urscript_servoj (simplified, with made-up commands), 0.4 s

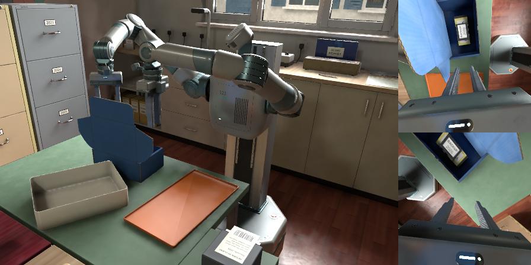R joints -16 130 18 110 127 -76 -16, 485 -430 929, -1 0 -100, 69 -73 -1, 66. L joints 118 0 -92 77 -63 95 -8, 556 -114 967, 0 0 -100, -100 -8 0, 30. Torso joints 472. Base. Camera 1377 597 1401, -78 -49 -40, -54 84 3
right: servoj([-0.2760, 2.2757, 0.3147, 1.9192, 2.2110, -1.3285, -0.2756])
right: rq_move(124)
left: servoj([2.0533, -0.0001, -1.5977, 1.3382, -1.1025, 1.6563, -0.1354])
left: rq_move(195)
set_torso([0.472])
set_base([0.000, 0.000, 0.0000])

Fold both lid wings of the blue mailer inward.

right: servoj([-0.4444, 2.3315, 0.4743, 1.7013, 2.2362, -1.4023, -0.6660])
right: rq_move(159)
left: servoj([2.0511, -0.0581, -1.6323, 1.0635, -1.1296, 1.7981, -0.3473])
set_base([0.000, 0.000, 0.0002])
